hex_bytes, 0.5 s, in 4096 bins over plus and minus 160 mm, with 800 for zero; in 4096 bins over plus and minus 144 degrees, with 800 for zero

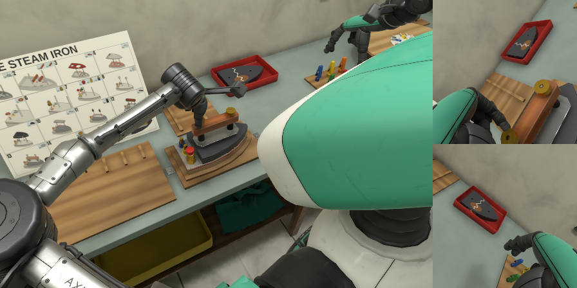R 322 413 652, 0 100 1, -45 -1 89, 96, tips 15 -12 123, 24 106 124, 6 106 125, -10 40 66, -21 39 59. L -52 501 530, -1 100 5, 0 5 -100, 10, tips 15 -30 124, 16 -63 125, 7 -45 63, -10 -43 56, -22 -42 51. Base. Camera 655, -1 75 67, 100 2 0

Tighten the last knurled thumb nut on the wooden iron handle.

8008008008008008000008008008008008008008008008008008008008008008008007F48067FE81EAA9FFF800800800800800800800800800800800800800800800800800800
